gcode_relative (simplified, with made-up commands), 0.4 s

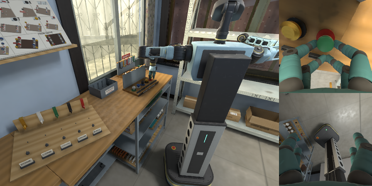R 347 -301 271, 0 0 -100, -68 -73 0, 112, tips 19 -66 131, 19 66 131, -19 66 131, -19 -66 131. L 473 398 61, 0 0 -100, 97 -23 0, 27, tips 19 21 130, 19 -22 130, -19 -3 129, -19 6 129. Base. Camera -873 420 676, 85 7 -52, 9 -100 0

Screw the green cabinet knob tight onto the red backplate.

T2 G91 G1 X-10.4 Y12.6 Z0.2 A0.2 B0.0 C-50.9 S11.9
